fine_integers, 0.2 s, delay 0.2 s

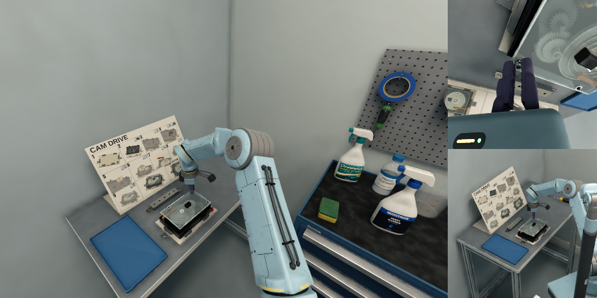R 664 42 75, 0 0 -100, -93 38 0, 10. Base. Camera 23 151 682, 79 -31 -53, -37 -93 0
66444,4217,7472,-17522,26050,1,968,0,0,0

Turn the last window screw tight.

66623,4484,7368,-7555,30519,-94,0,-23,-7,5
